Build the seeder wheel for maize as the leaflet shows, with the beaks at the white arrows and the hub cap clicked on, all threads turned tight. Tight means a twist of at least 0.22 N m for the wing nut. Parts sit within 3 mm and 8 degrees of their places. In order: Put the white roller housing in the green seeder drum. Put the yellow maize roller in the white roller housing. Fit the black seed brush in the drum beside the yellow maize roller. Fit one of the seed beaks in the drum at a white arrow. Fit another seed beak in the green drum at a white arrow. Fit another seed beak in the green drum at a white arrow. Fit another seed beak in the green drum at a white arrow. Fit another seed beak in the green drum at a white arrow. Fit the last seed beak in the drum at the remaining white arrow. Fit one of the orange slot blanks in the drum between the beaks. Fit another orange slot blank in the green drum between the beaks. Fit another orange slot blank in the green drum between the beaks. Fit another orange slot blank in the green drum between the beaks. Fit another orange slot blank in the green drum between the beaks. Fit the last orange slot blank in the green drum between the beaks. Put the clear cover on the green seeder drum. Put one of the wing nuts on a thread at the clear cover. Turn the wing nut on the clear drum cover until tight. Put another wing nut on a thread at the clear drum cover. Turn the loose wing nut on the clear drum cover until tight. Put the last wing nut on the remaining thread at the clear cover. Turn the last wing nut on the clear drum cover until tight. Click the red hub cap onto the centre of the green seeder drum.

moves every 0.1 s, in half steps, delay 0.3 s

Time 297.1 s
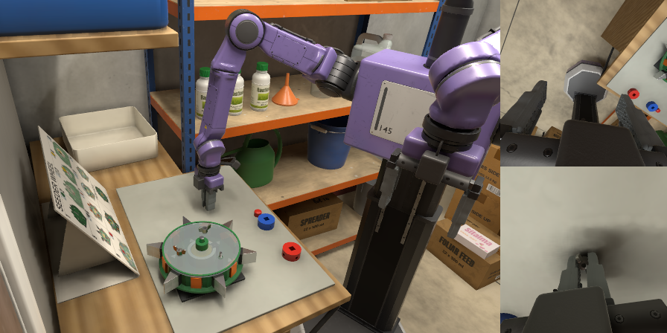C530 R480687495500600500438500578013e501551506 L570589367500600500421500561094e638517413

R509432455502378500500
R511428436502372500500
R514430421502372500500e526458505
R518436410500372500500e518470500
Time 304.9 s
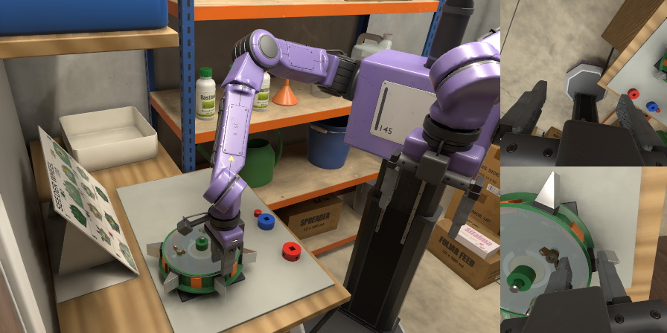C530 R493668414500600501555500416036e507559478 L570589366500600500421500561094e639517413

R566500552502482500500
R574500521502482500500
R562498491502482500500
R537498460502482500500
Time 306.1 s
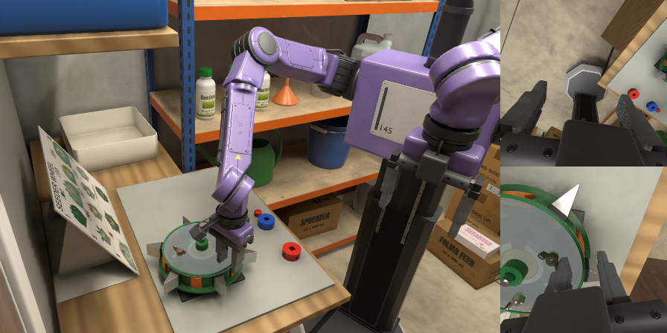C530 R497667414501600500577500436036e507559478 L570589367500600500421500561094e638517413

R538500574500482500500
R557500556502484500500
R565498525500482500500
R555498489500482500500
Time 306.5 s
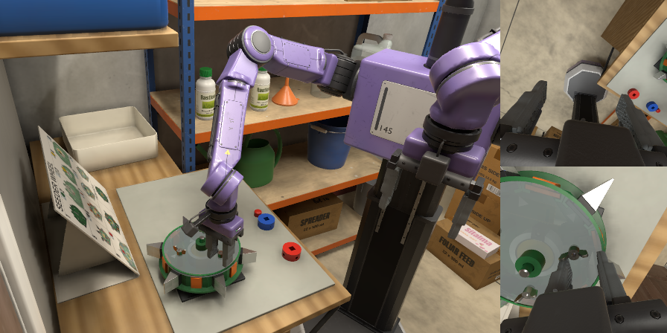C530 R494667422501600500583499445036e504556485 L570589366500600500421500561094e638517413

R536500458500482500500
R509500437500482500500
R483500428500482500500
R461500443500482500500
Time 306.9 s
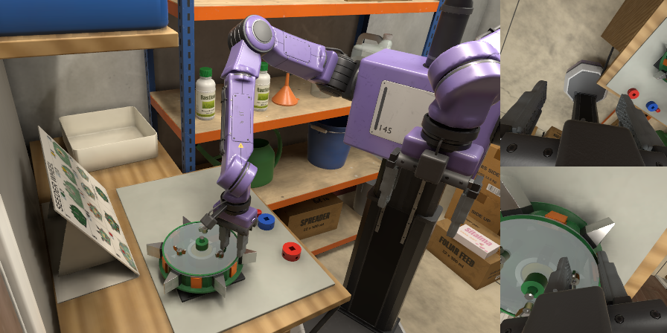C530 R503667426500600500588499453037e506553485 L570588367500600500421500562094e638517413

R447500464500482500500
R447500503500482500500
R456500536498482500500
R474500550498482500500
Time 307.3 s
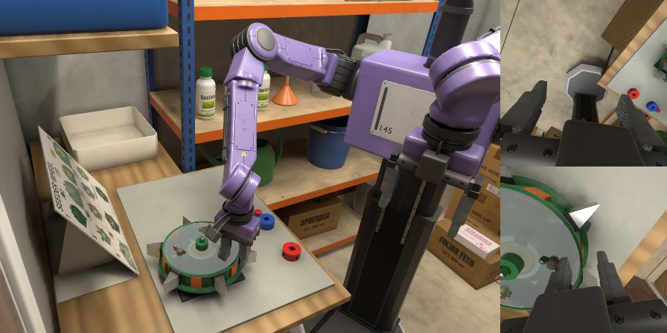C530 R501667416501600500592500462036e506558479 L570589367500600500421500561094e638517413

R488502551500476500500
R495504536500442500500
R496506521500410500464e493502516
R496504509500416500500
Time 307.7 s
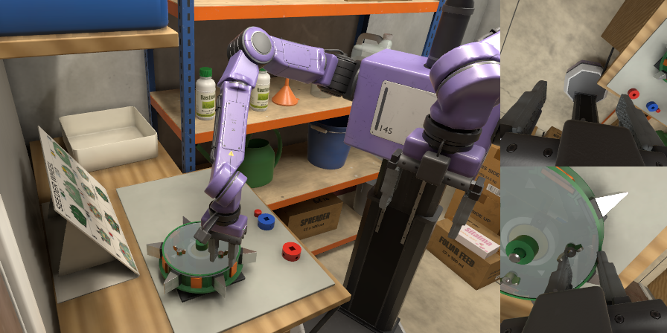C530 R495667420500600500596499471036e504558485 L570589367500600500421500561094e639517413

R498502502500446500500
hold
R500502500500498500500
R500502500500534500500
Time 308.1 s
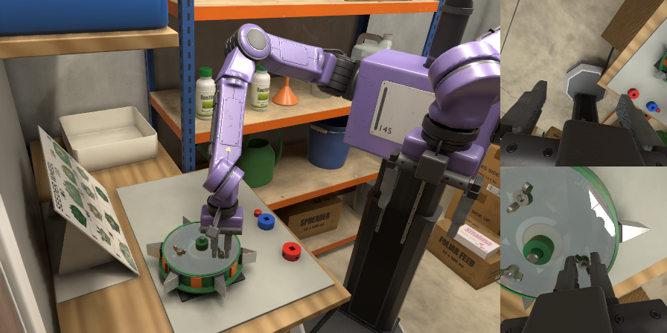C530 R494668424500600500599500511013e503558487 L570589367500600500421500562094e638517413

R500502500500574500500
R502502500500614500500
R502502500502638500500
R502502500502642500500e511486485
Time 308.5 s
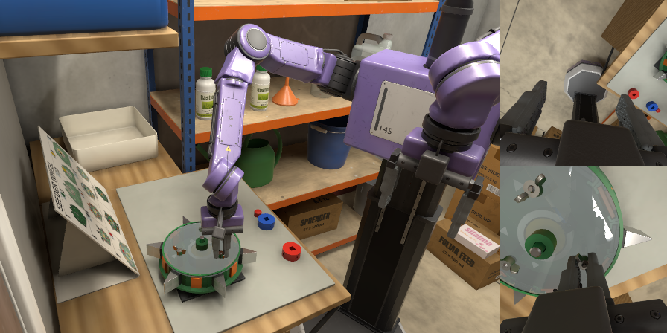C530 R494668424500600500600500508013e503558487 L570589367500600500421500561094e638517413

R502502500502630500500
R502502500502592500500
hold
hold
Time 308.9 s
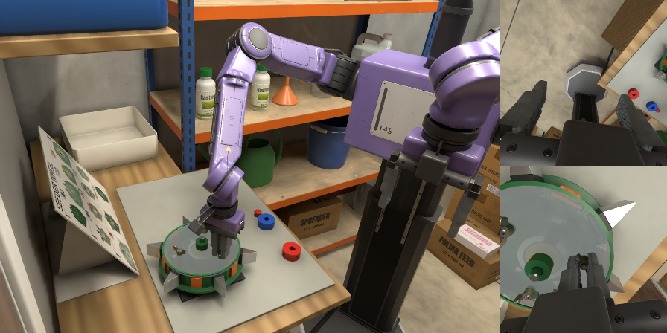C530 R494668424501600500581499442013e504557485 L570588367500600500421500561094e638517413

hold
R502502500500506500500
hold
hold
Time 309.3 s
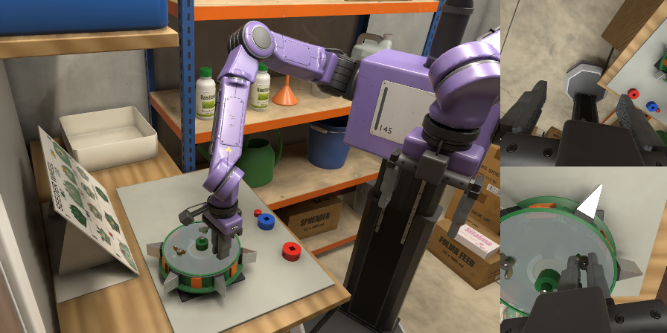C530 R494668424500600500561500421013e505556484 L570589367500600500421500561094e638517413

hold
R502502500500530500500
R502502500500554500500
R502502500500554500500
hold
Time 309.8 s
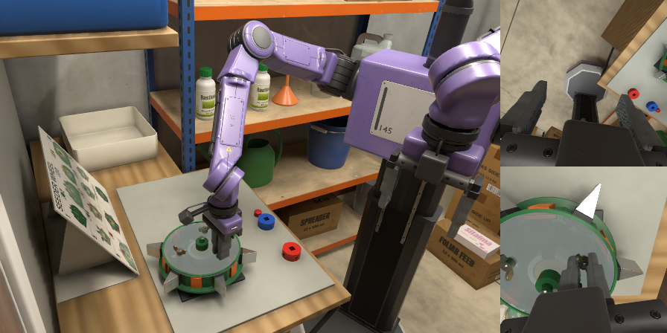C530 R494668424500600500559500419013e505556484 L570589367500600500421500561094e638517413

hold
hold
hold
hold
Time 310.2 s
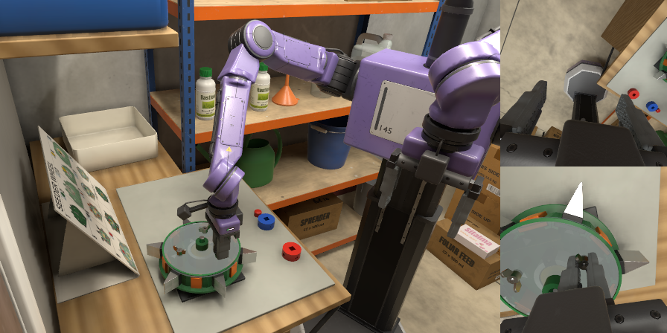C530 R494668424500600500541500409013e505555484 L570589367500600500421500561094e638517413

R502502500500506500514
hold
R500500498500504500500
hold
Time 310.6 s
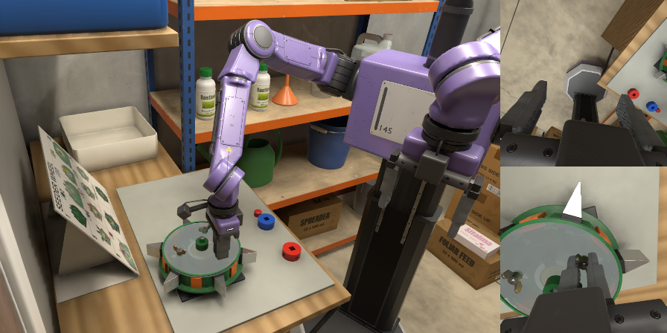C530 R494668424500600500540500408027e505555484 L570589367500600500421500561094e638517413

R500488500
R500472500
R504456509500496500500
R510452527500490500500
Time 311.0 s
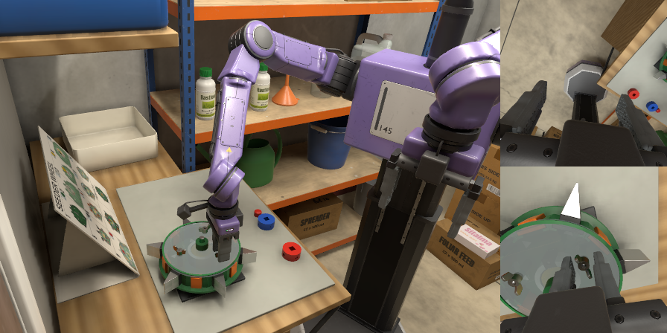C530 R494668424500600500538500408027e505555484 L570589367500600500421500561094e638517413

R522462557500476500500e502452551
R535478591500460500500e500452567
R547496619500446500506e498454580
R555510636502436500500e498462586
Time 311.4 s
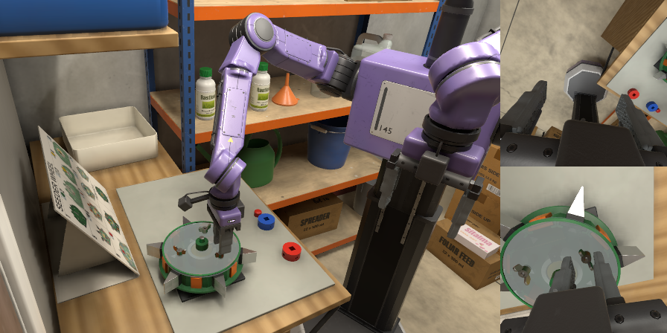C530 R495661427500600500543500410027e506550489 L570589367500600500421500561094e638517413

R559522643502432498500e501468582
R559530645502430498500
R559538645502430498500
R561542645500430500500
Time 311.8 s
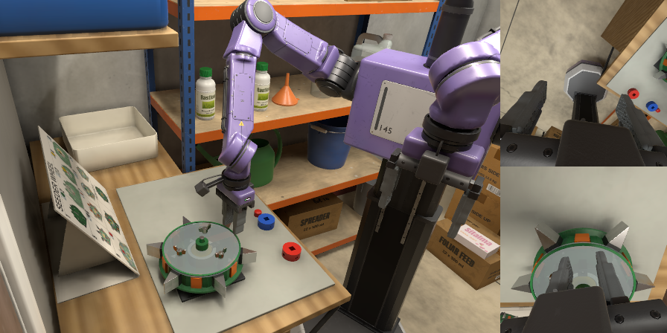C530 R502662447500600500569500427033e506543501 L570589367500600500421500561094e638517413

R560546641500432500500
R557546633500432500500
R551546616502436498500
R542542595502444498500
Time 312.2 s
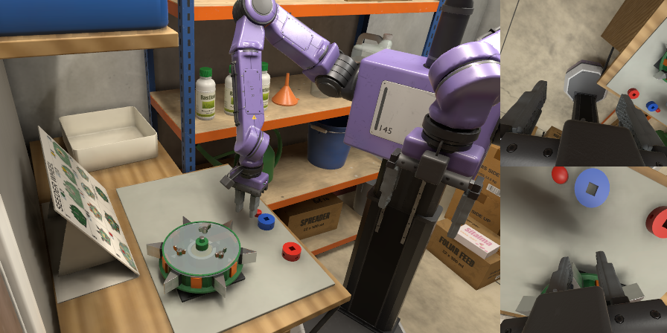C530 R511668470500600499591500459033e507540510 L570589367500600500421500561094e638517413

R531538571502458500500
R520532547500474500500
R512522528500486500500
R505512513
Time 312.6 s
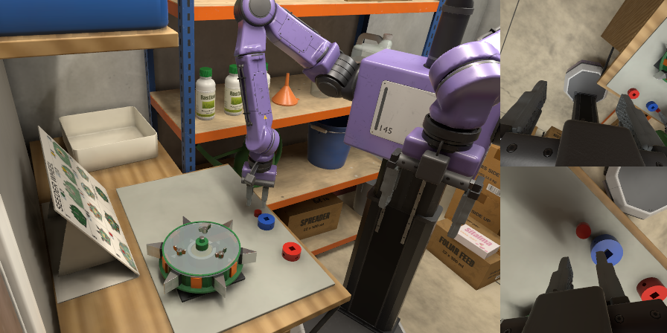C530 R518675486500600500599500490033e505541513 L570589367500600500421500561094e638517413

hold
hold
hold
hold
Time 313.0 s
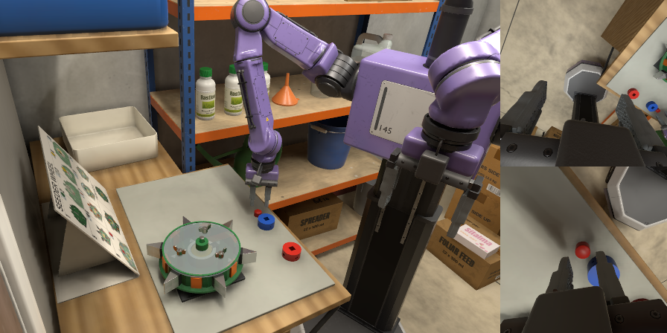C530 R520678490501600500600499496033e504544515 L570589367500600500421500561094e638517413

R500506500
R500512500
R498522500
R498532500502500502500
R498540500
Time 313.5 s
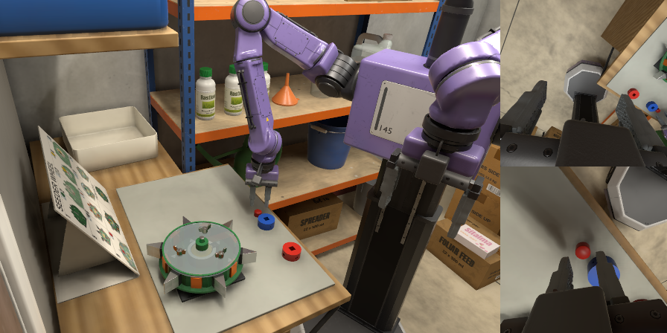C530 R520678490500600500600500496033e503545515 L570589367500600500421500561094e638517413

R500542500
R500534500
R500524500
R500514500
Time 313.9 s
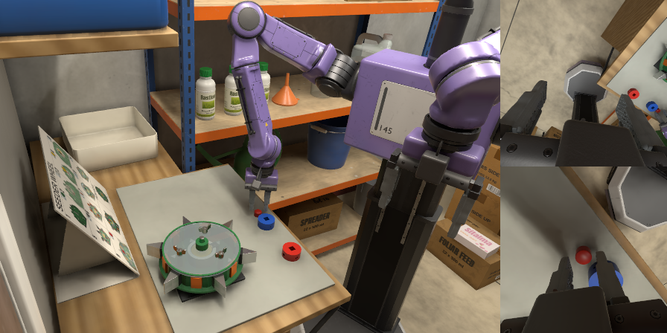C530 R519683490500600501600500496033e500552515 L570589367500600500421500561094e638517413

R502506500500500500467
hold
hold
R500500500
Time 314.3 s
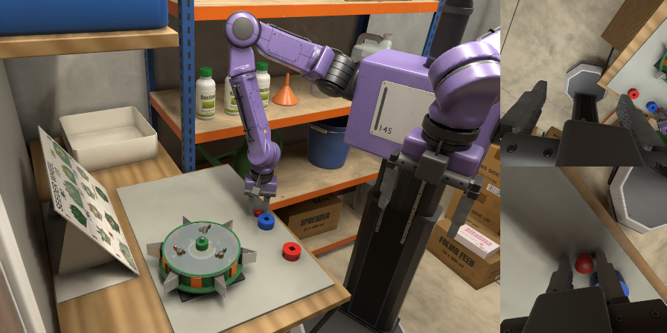C530 R519687490500600501600500496033e499556516 L570589367500600500421500561094e638517413

R500498500
R500484500
R500464498
R494432489498504500500
R485406477500508500500
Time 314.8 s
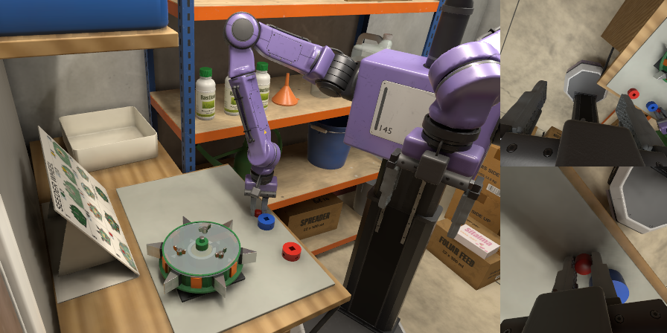C530 R519687490500600501600500496023e499555516 L570589367500600500421500561094e638517413

R468398454500514500500e573380450
R453400432500520500500e565404470
R440412408500524500500e542444504
R430422390500528500500
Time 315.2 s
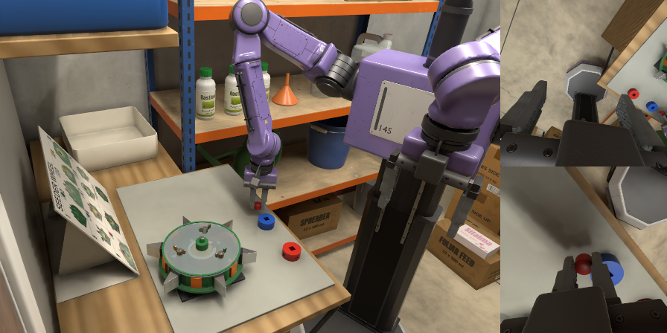C530 R517675487500600500600500493023e506540512 L570589367500600500421500561094e638517413

R424436379500530498500
R418448372500532498500
R417460366498532498500
R414468363498532500500e477536441
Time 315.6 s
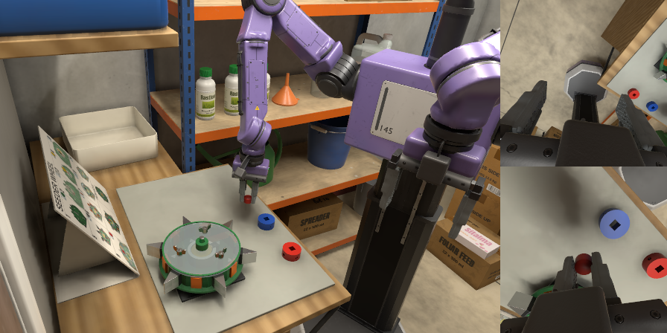C530 R507662471499600501598501479023e511534513 L570589367500600500421500561094e638517413

R417480366498532500500e480540426
R418490372498532500500e485544417
R430502388498530500500
R440512406498524500500
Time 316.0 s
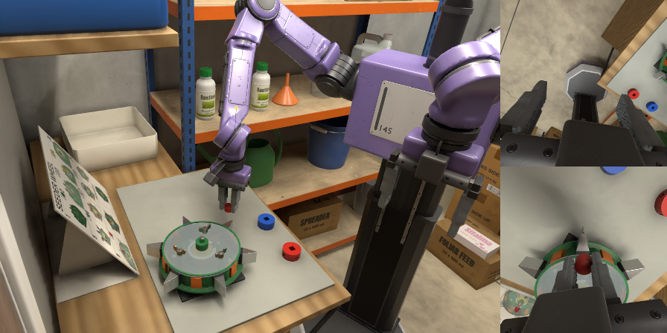C530 R493656450500600501592500462023e507540505 L570589367500600500421500561094e638517413

R457518433498518502500
R471522459
R485518479
hold
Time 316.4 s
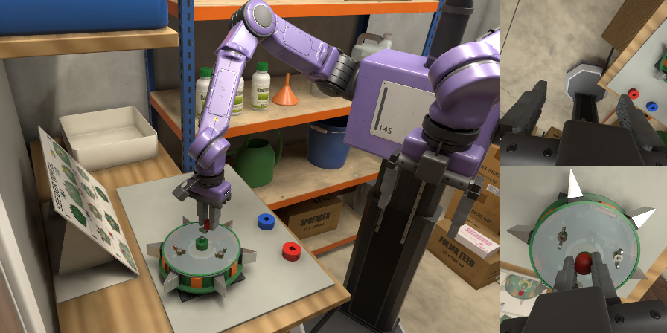C530 R483657434501600501586500449023e505547494 L570589367500600500421500561094e638517413

hold
R500502500500500500500
hold
hold
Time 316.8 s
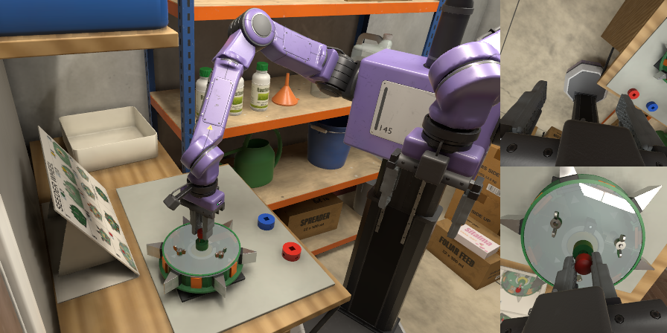C530 R481659431500600500585500447023e505550491 L570589367500600500421500561094e638517413

R500502502
R498502502
R498506502
R498508502
R500510500
R500512500
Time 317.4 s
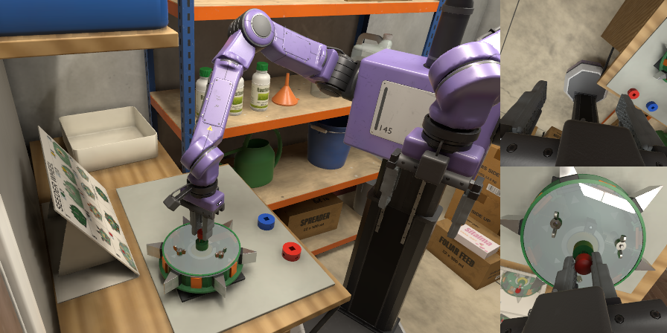C530 R481660432500600500585500447023e505550491 L570589367500600500421500561094e638517413

R500512500
R500510500
R500510500
R502510500
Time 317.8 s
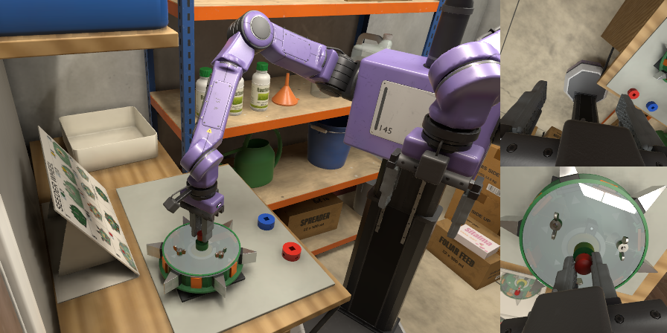C530 R481662432500600501585500447023e504551490 L570589367500600500421500561094e638517413

hold
hold
hold
R500506500
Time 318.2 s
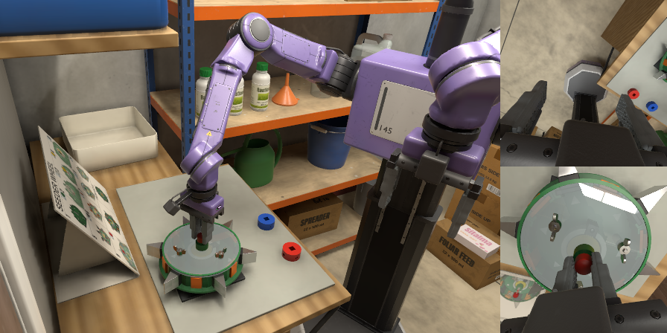C530 R481663432500600500585500447023e504552490 L570589367500600500421500561094e638517413

R500510500
R500512500
R500516500
hold
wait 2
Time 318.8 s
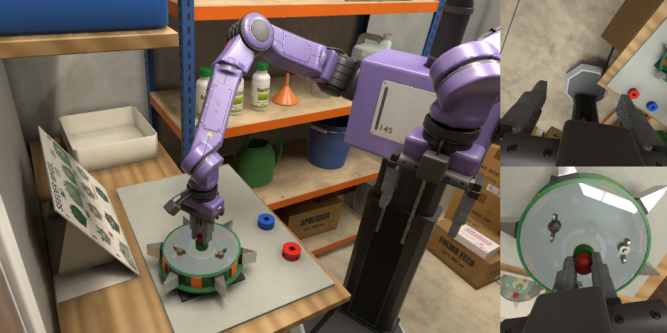C530 R481663432500600500585500447023e504553490 L570588367500600500421500561094e638517413

hold
R500508500
R500502502
R500498500
R500494500
hold
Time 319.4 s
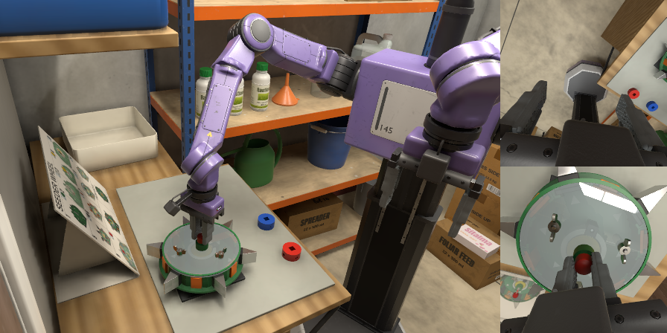C530 R481663432500600500585500447023e504553490 L570588367500600500421500561094e638517413

hold
hold
R500498500
R500500500498500500510
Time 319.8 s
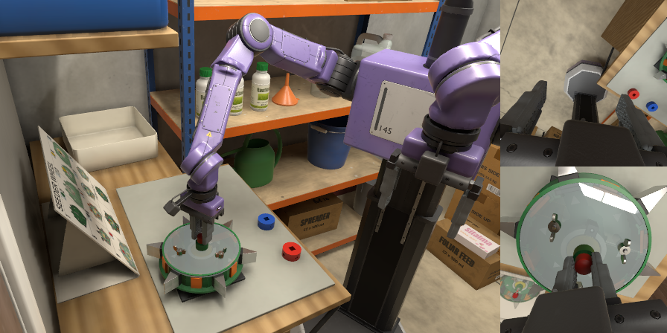C530 R481663432500600501585500447023e504552490 L570589367500600500421500561094e638517413

R500500500498500500508
hold
hold
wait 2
R502498502
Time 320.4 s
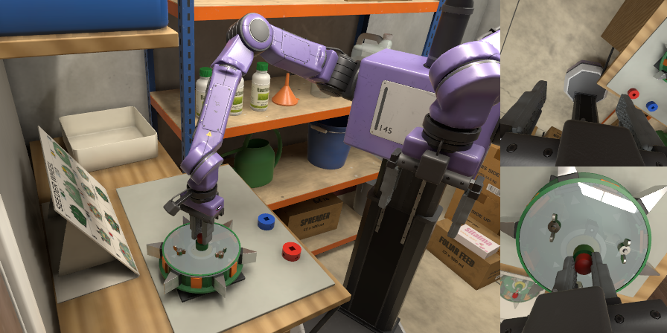C530 R481663432500600500585500447023e504553490 L570588367500600500421500561094e638517413

R502486502
R500470500
R500442500
R500418500502500500540e517454521
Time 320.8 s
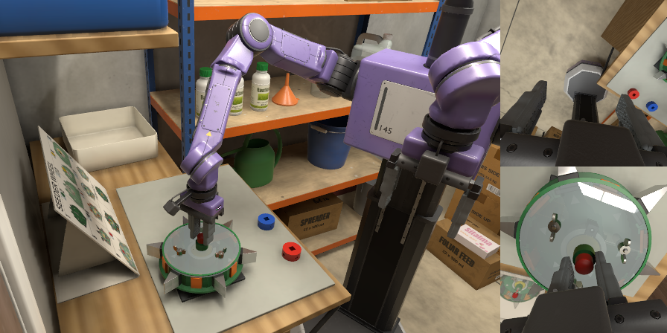C530 R481663432500600500585500447031e504552491 L570589367500600500421500561094e638517413

R500402500502500500540e521446524
R502400500502500500540e522448526
R500408500500500500531e519456525
R500422502
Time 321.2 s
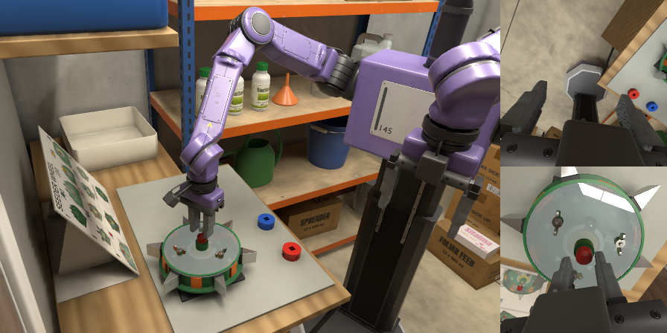C530 R481654432500600500585500447048e506546494 L570589367500600500421500561094e638517413

R500442502
R500460500
hold
R500490500
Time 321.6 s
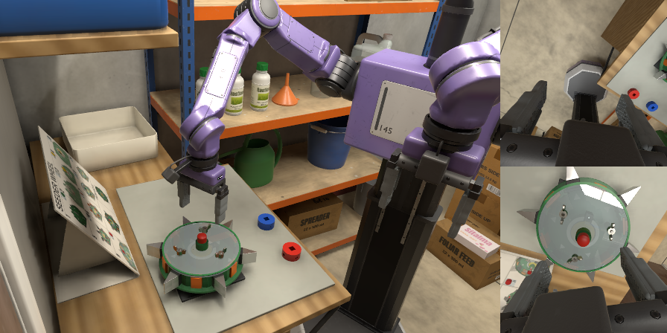C530 R481640432500600500585500447094e509540498 L570589367500600500421500561094e638517413

hold
R500498500
hold
hold
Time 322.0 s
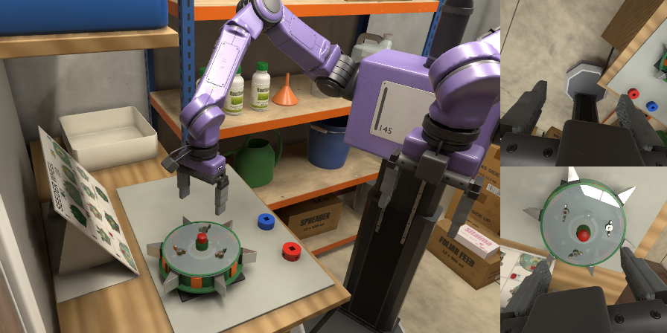C530 R481636432500600500585500447094e509539499 L570589367500600500421500561094e638517413

hold
hold
hold
hold
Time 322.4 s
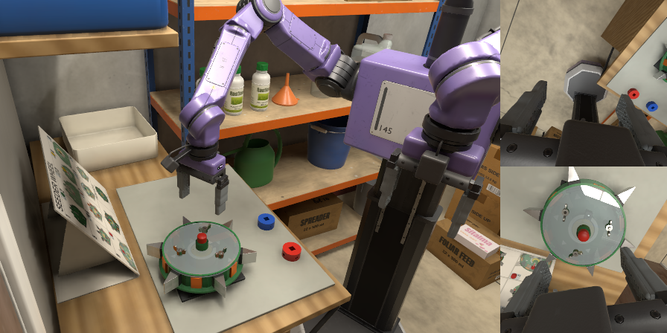C530 R481636432500600500585500447094e509538499 L570589367500600500421500561094e638517413

hold
hold
hold
hold
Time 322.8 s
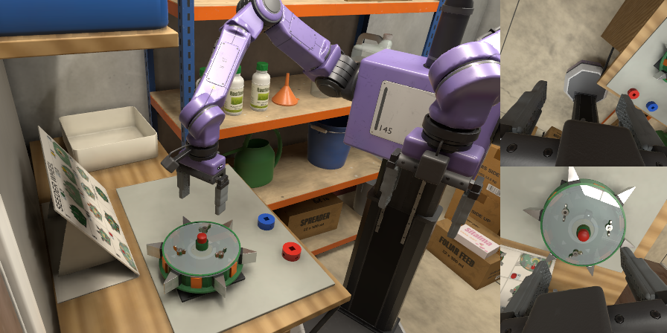C530 R481636432500600500585500447094e509539499 L570589367500600500421500561094e638517413

done
